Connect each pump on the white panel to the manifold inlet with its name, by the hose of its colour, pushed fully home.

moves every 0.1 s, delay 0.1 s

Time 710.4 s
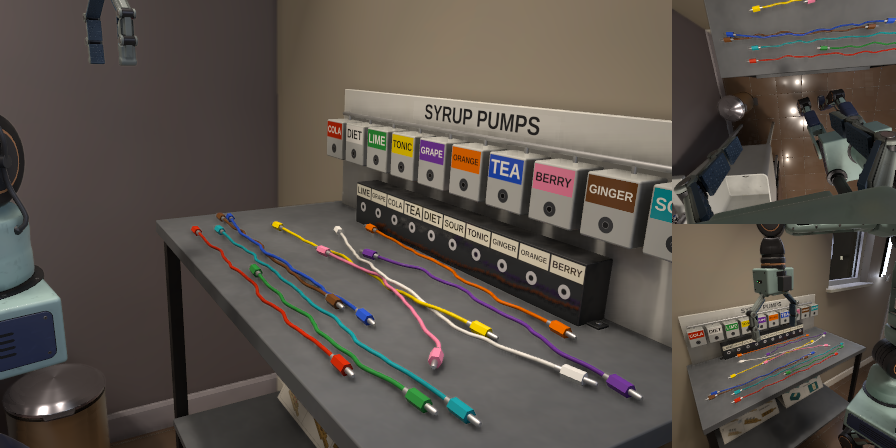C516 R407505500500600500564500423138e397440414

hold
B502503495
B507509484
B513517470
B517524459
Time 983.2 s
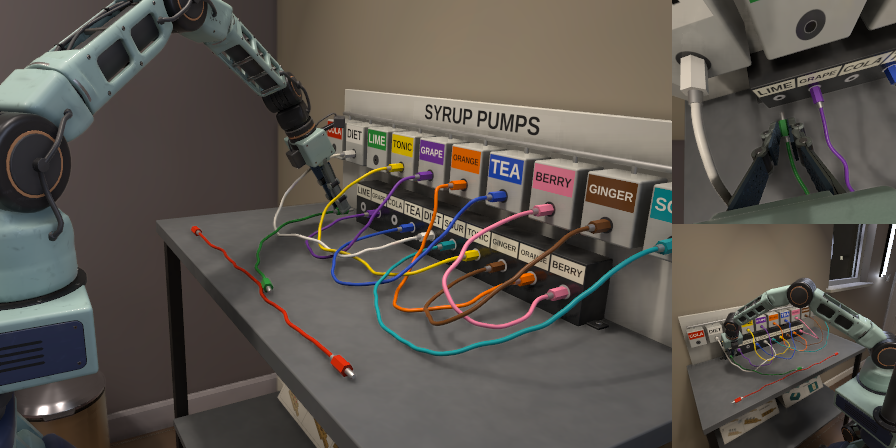C516 R506577564544587524549500413015e439482475

R509498504500498500500
R507499503
R505500503
R505500503
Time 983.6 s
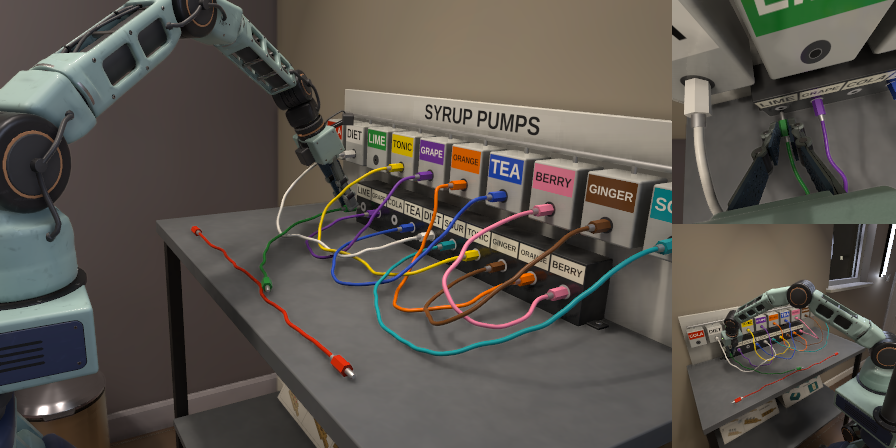C516 R510576565543587526551500414015e442484475

R506500503
R507500503
R507500504
R509500506
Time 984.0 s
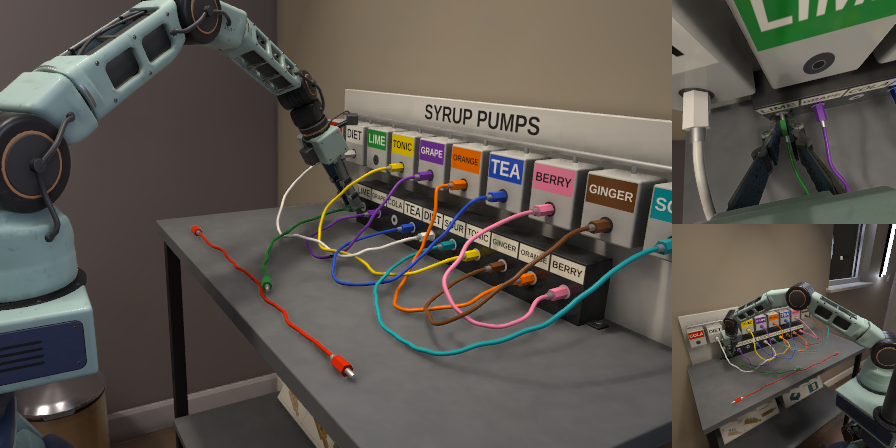C516 R512576566543587525551500414015e444486475

R511500507
R509500506
R508499505
hold
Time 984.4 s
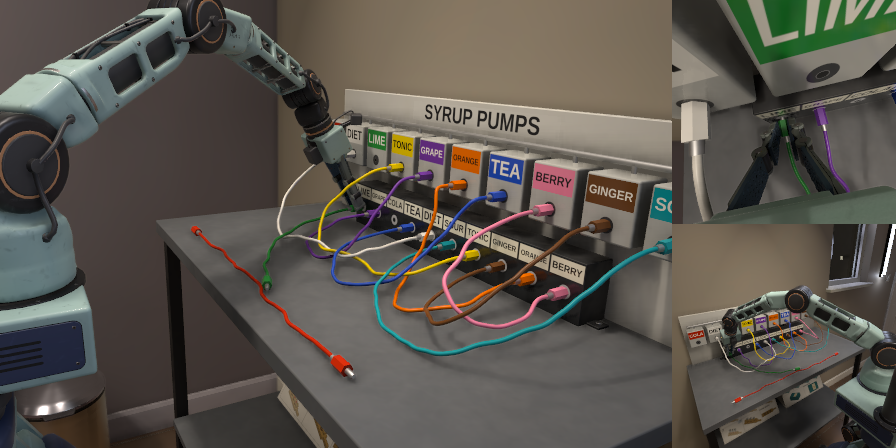C516 R513576567542588524551500414015e446489476

hold
R504500502501500499510
R500501500500500500505
R498502499
R495504498501500499500
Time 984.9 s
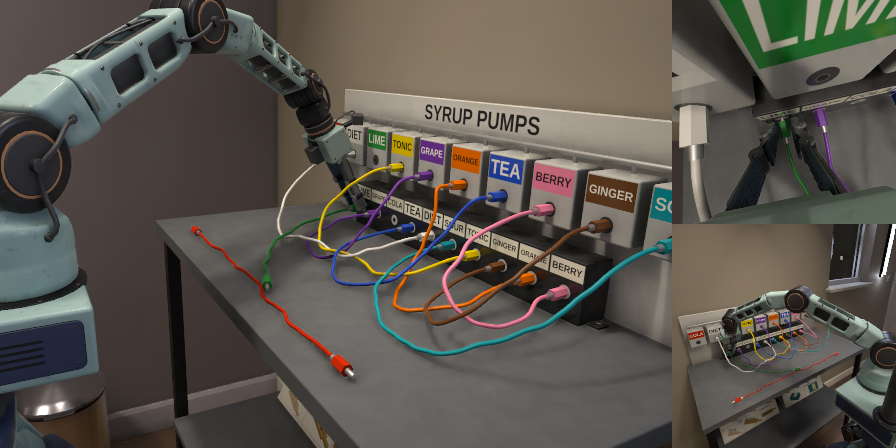C516 R514577567541588524551499414026e446489476

R496503498
R496504498501499499500
hold
hold
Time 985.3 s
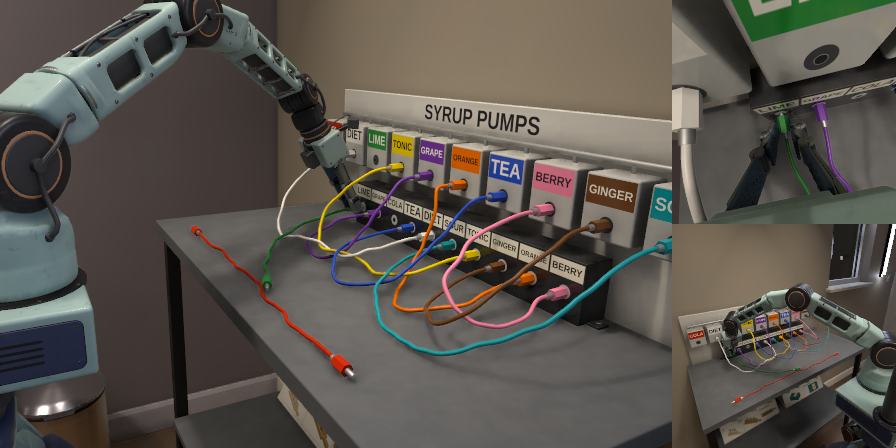C516 R512578566542587525551500414020e444487476

hold
R500500500500500500480
hold
hold
hold
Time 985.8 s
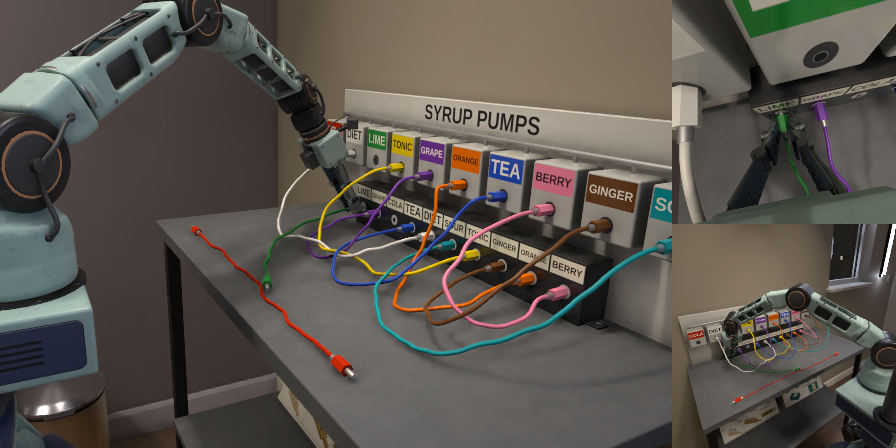C516 R512578566543587525551500414017e444487476

hold
hold
hold
R503499502
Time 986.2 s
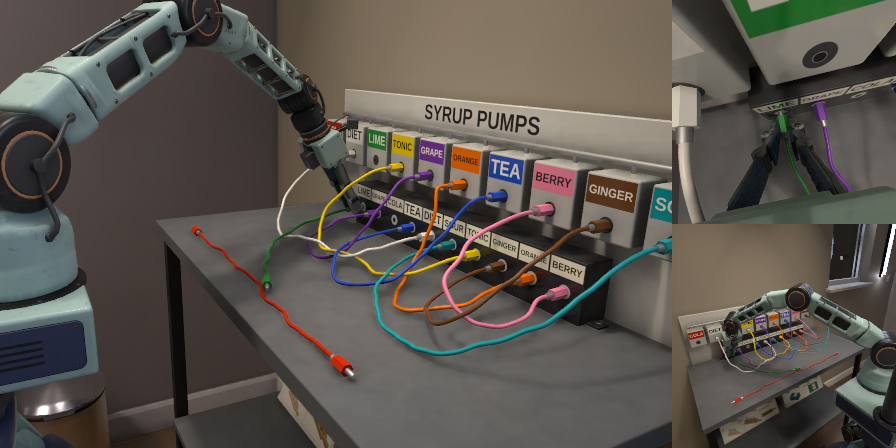C516 R512578566543587525551500414016e444487476

R507499504
R510498506
R513498508
R516498510
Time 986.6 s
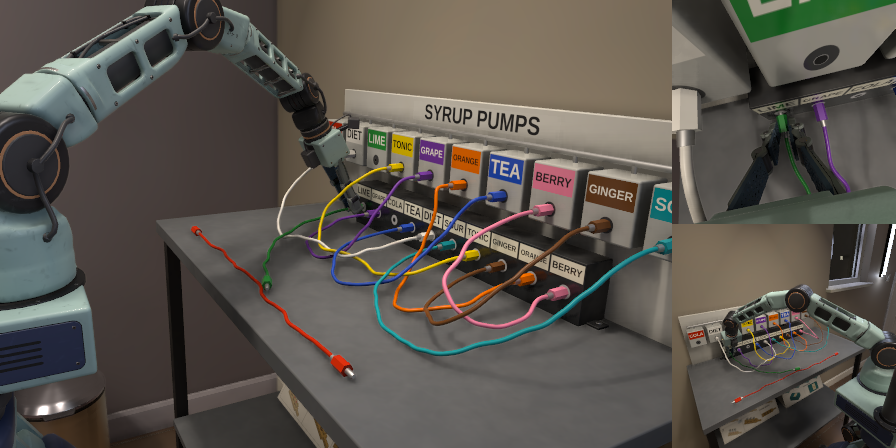C516 R512578566541588524551500414015e445489476

R518498511
R516499511
R514499509
R510500507
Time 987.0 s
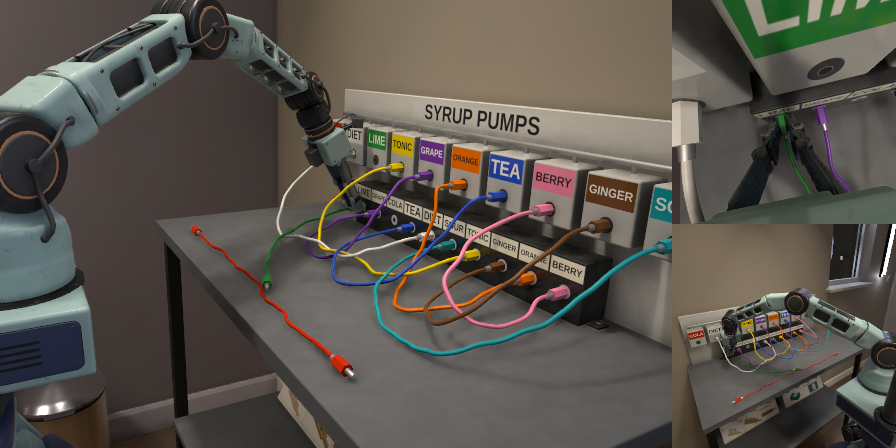C516 R513578567540589523551499414015e447492477

R505500504
R503500503
R502500502
R502500502
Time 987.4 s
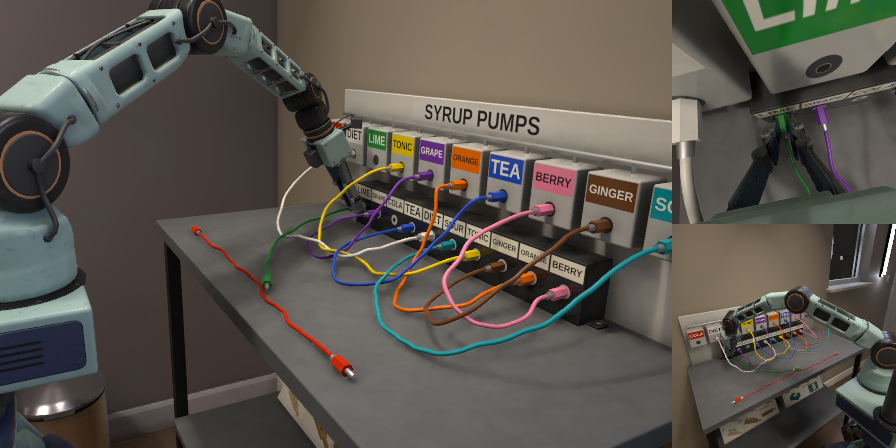C516 R513578567542588524551500414015e446489477

hold
hold
R500500501501499499511
R498499500
R494492497
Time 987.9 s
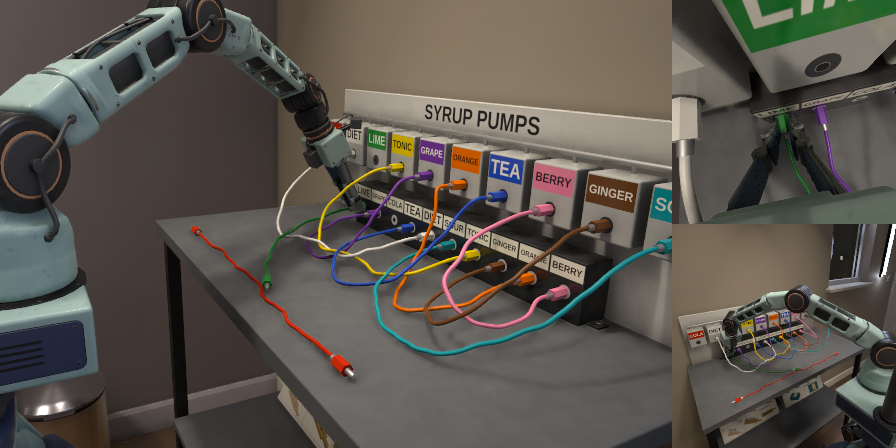C516 R513578567542587525551500414017e445489476

R490484493e496482491
R485474491
R482466489500501500500
R481463488500507500500
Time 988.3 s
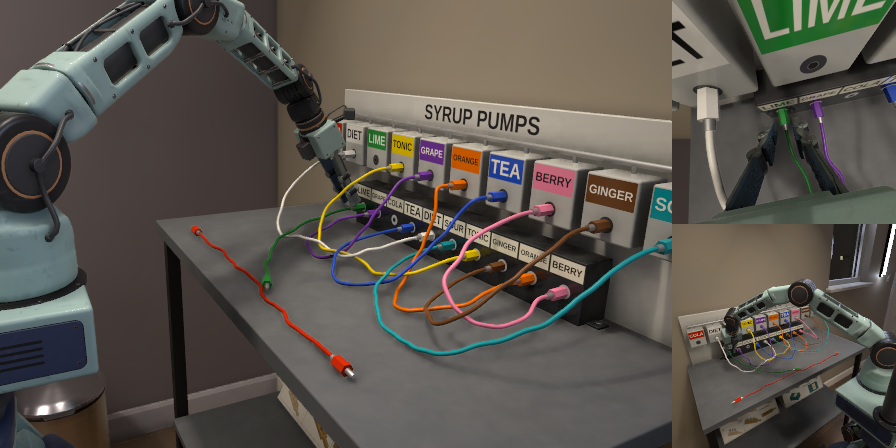C516 R509572564543587526551500414027e443481473

R482463488499514500500
R485467490499517500500
R488468489499519500500
R490473483499519500500
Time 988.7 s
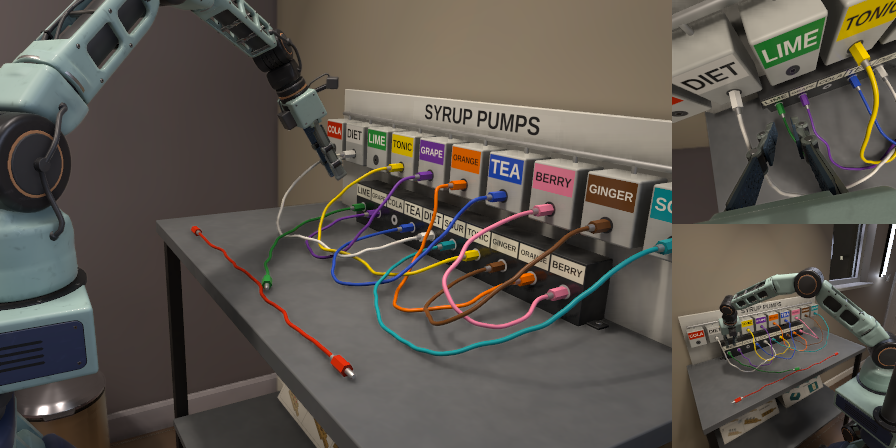C516 R501556560547587518536500407027e434473470

R490477479500519500500
R490486474500520500500
R490496470500520500500
R491503468499519500500
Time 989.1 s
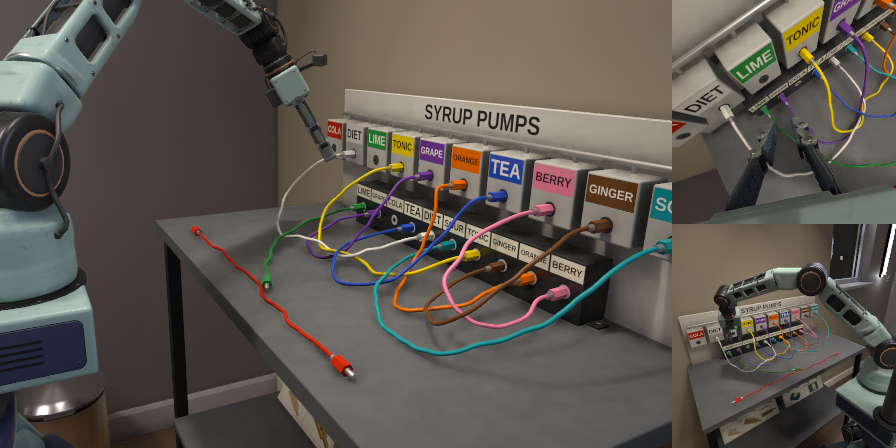C516 R496546550550587504508501400027e428469469

R491506468499519500500
R490508468499519500500
R490510469499518500500
R491511469500519500500
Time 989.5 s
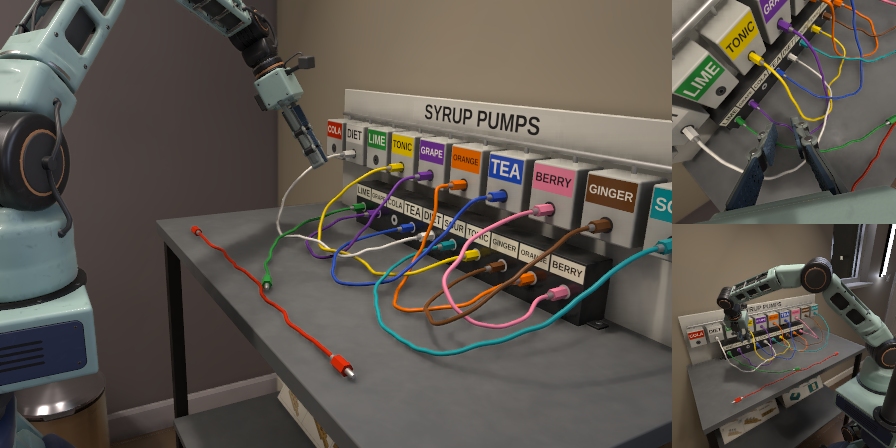C516 R492548537549587490479500402027e423466467

R491511470500519500500
R491511469499520500500
R491511469499519500500
R492511469500519500500
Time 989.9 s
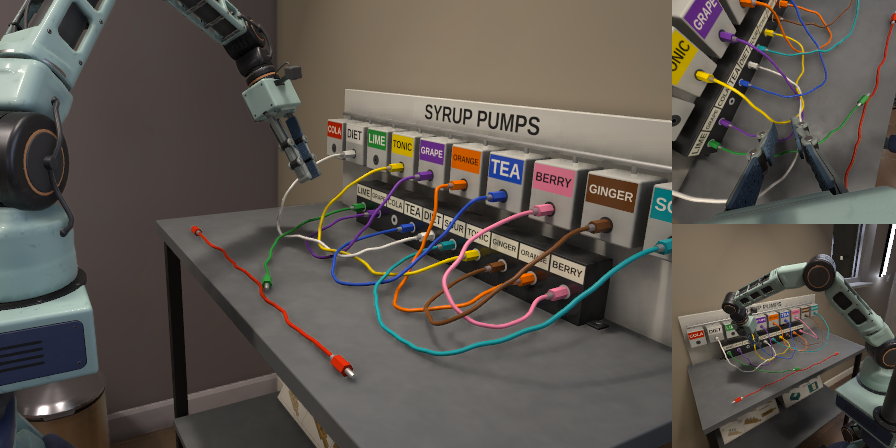C516 R488553523544586476452500412027e420465466

R492510469500519501500
R491510469500519501500
R491510469500519500500
R491511468500519500500
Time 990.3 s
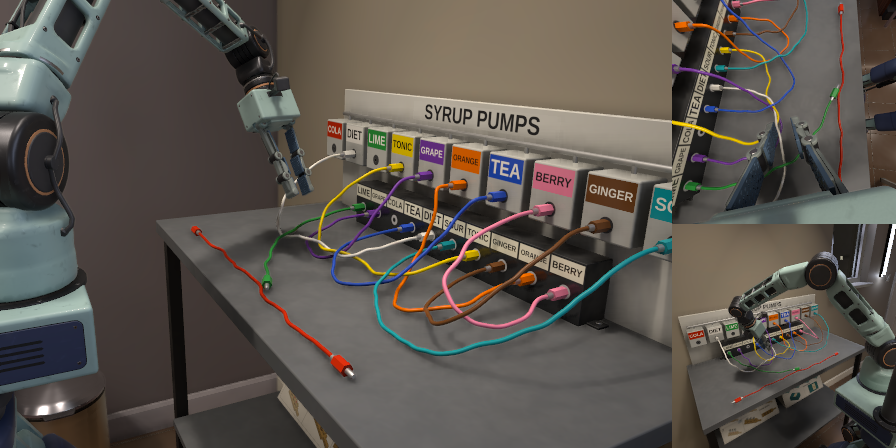C516 R484558510535587465429500429027e419463464

R492510469499519500500
R492510469499519500500
R492510467500519500500
R492509467500519500500
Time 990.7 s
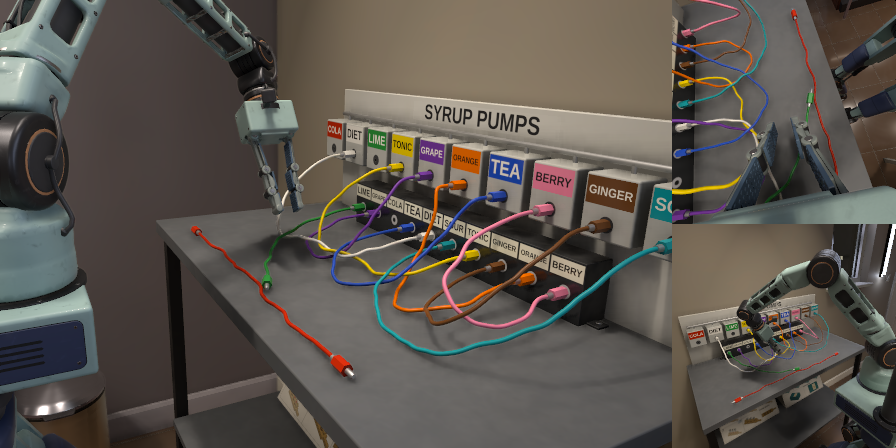C516 R480562496524586456412500453027e419462462

R492509468500519501500
R493512473500517501500
R495514477500515500500
R497514485499511500500
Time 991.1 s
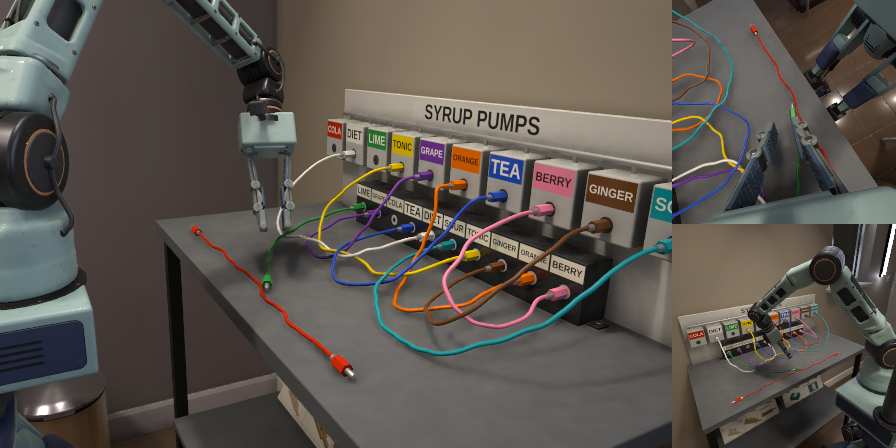C516 R476567483511587451402500479027e421460460

R498513492499506500500
R499509498500502500500
R500505500
hold
